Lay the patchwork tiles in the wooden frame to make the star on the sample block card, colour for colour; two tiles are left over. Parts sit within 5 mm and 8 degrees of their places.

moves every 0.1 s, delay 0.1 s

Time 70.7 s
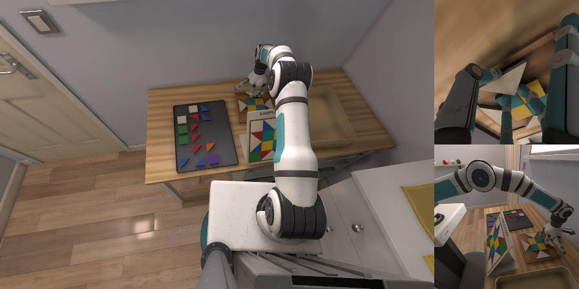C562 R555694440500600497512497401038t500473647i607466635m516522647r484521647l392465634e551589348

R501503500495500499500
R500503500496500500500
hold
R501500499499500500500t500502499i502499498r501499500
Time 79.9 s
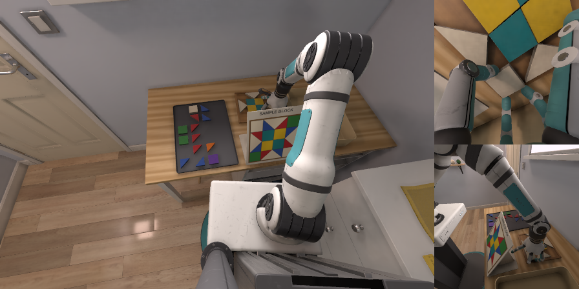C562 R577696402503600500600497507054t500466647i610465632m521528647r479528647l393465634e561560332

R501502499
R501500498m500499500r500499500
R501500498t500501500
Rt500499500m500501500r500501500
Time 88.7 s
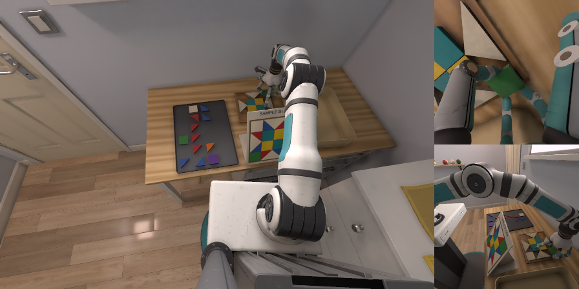C562 R575694440500600500600500507053t500466647i607465634m520529647r480529646l393465634e560590347

hold
hold
R500500498
R499501498500501499500
R499504498500501498500
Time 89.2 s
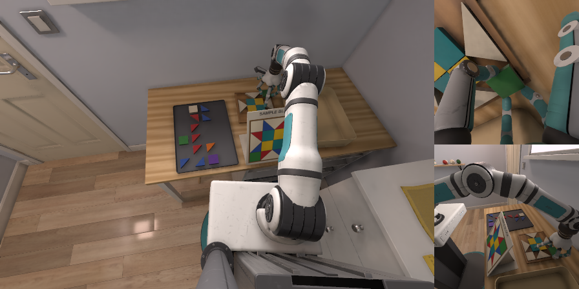C562 R575694440501600500600499507053t500466647i607465634m520529647r480529646l393465634e560590347

R499506499500500497500
R500506499
R500504499501500498500
R501501500
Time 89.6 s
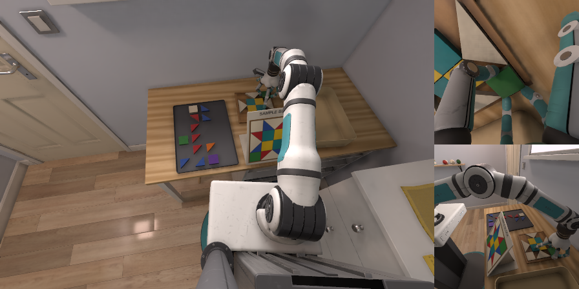C562 R575696440504600500600496506053t500466647i607465634m520529647r480529646l393465634e559591348

Rt500502500r499499500
R501500500t500501500m500499500r500499500
Rt500499500m500501500r500501500
R500500499m501501500r500501500
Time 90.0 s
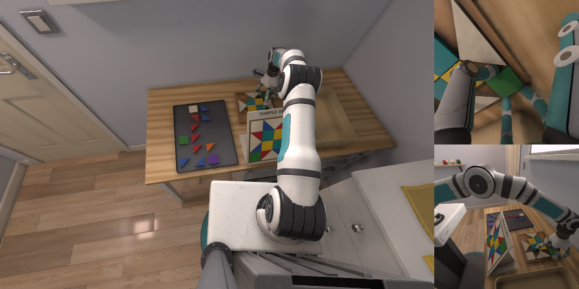C562 R575697440505600501600495506054t500466647i607465634m520529647r480529646l393465634e559591348

Rt500499500m501501500r499501500
Rt500499500m501501500r499501500
Rt500498500m502502500r498501500
Rr499501500
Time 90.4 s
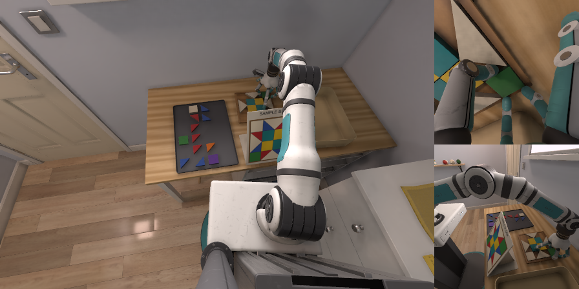C562 R575697440505600501600495506057t500464647i607465634m521530647r479530646l393465634e559591348

R501496499500500501500m501501500
R501493499500500502500
R502490499500500502500t500499500i502499498l498499498
R500488498500500502500i504499497l496499497
R495488497500500503500i504499496l495499496
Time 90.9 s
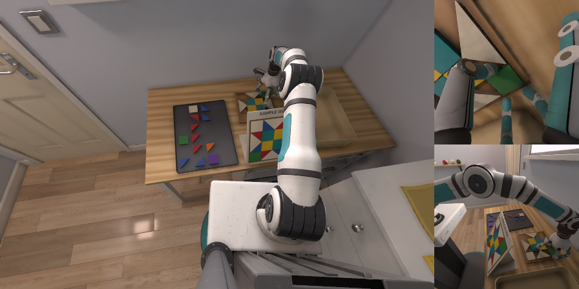C562 R575695440503600501600497506059t500463647i608465634m522531647r478531646l393465634e559590348

R487489495i503499497
R473491492499499501500i502499498l498500498
R458492489l499500499
R446493487500499500500
